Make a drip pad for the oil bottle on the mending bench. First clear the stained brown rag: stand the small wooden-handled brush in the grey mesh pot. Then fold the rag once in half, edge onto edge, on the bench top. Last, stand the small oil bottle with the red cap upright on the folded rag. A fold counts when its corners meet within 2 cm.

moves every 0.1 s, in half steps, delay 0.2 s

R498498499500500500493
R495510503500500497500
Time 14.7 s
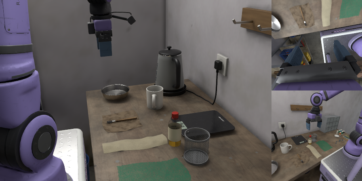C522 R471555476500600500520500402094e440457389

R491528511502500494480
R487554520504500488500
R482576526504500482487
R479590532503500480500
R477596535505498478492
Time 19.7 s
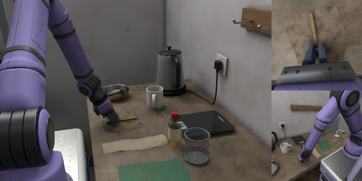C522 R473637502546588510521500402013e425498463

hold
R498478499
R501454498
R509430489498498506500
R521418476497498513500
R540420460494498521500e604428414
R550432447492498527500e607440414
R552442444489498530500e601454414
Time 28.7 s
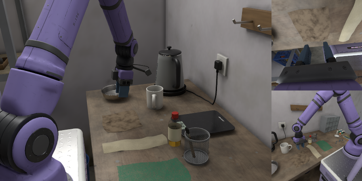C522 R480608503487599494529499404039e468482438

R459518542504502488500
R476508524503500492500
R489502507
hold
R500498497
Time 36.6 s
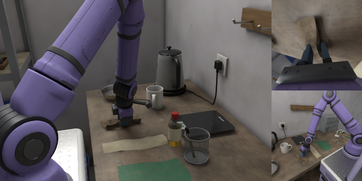C522 R482637496491594532525533409026e490495439

R503504487469500491500
R507504475476500491500
R509498463485500493500
R508488458
R510464462
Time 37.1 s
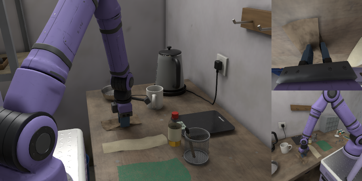C522 R483638493499600503527503404026e468494451

R508434473
R516420470500500500510
R535428449
R550442430500500500515
R554450423
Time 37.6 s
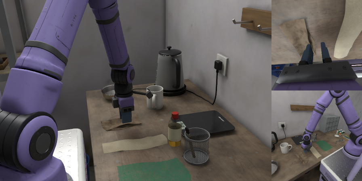C522 R486626484500600500527500404031e466484441

R557454422499500502509
R561454423
R567456435500500500504
R580454451
R586458472
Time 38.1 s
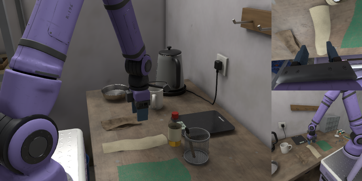C522 R501613464499600500527500404055e471473421

R590462487498500499500
R577468497
R554476500
R530486501
hold
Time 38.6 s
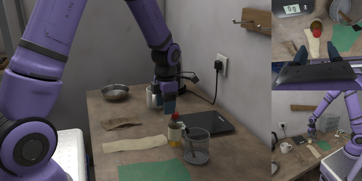C522 R524602456500600500527500404059e477472412

R500498500
hold
hold
R507510501501500498496
R514524501501500498487
R514538501
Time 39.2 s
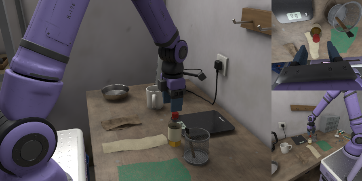C522 R528601456500600500527500404059e478472411

R507546501500500500493
R503542500
R500532500
R498516499
hold
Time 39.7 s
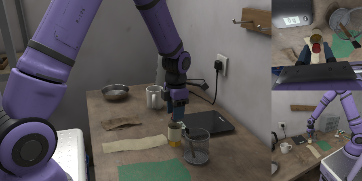C522 R531611457500600500527500404039e485477416

hold
R498498499500500500477
hold
hold
hold
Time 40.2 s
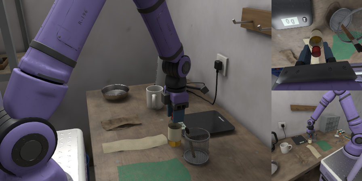C522 R531613457500600500527500404028e486478417

hold
hold
R497478500500500500490
R493458505
R475448519
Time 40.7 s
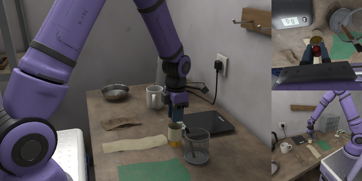C522 R531613457500600500527500404023e486478417

R453452537
R429466554
R419484563
R414492567
R414492567
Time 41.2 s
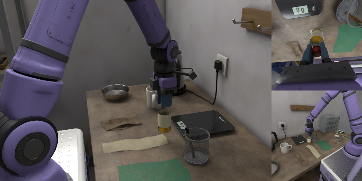C522 R520602466500600500527500404023e476473416

R410492569
R411492570
R414492567
R415494565
R424500557
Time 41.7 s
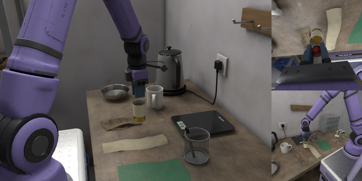C522 R497601485500600500527500404023e466473424

R437508547
R459524529
R482538513
R493544502
R497536500
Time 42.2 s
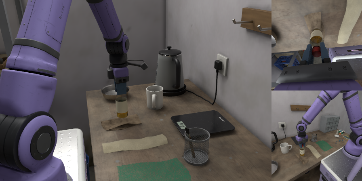C522 R481604498500600500527500404023e458476433

R498520499
hold
hold
hold
hold
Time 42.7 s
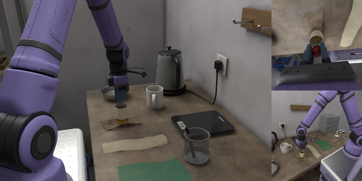C522 R481611498500600500527500404023e460479438

hold
R498496496
hold
hold
hold
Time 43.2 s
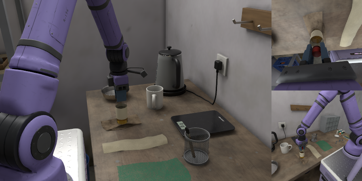C522 R481611498500600500527500404023e460479438

R498500499
R498502499
R497504498
R497504498
R498504499
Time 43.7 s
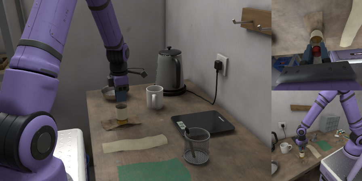C522 R481611498500600500527500404023e460479438

R498504499
R498504499
R498498499
hold
hold
